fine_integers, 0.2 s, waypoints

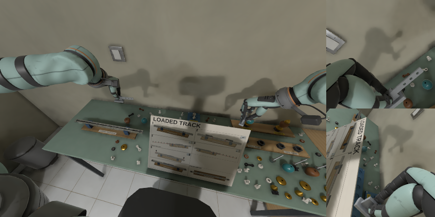R 436 -232 318, 0 0 -100, 50 87 0, 0, tips 13 31 105, 14 44 106, 5 38 53. L 430 281 354, 0 0 -100, -99 -17 0, 0, tips 13 -33 104, 14 -46 105, 5 -38 53. Base. Head 11 41. Camera 114 16 645, 68 15 -71, 20 -98 -2
43642,-23197,31825,-8120,-30330,-28,0,1321,3127,10454,1388,4397,10574,531,3764,5285,42995,28080,35387,-23999,20231,11,0,1286,-3308,10411,1368,-4635,10518,547,-3784,5274,0,0,0,1994,7198

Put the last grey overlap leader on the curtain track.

43640,-23186,31842,-8121,-30332,-18,0,1469,4114,10147,1571,3516,10205,533,3769,5280,42341,27907,34944,-23283,21061,23,0,1367,-3946,10170,1501,-3962,10247,544,-3728,5331,-1,23,2,1980,7203
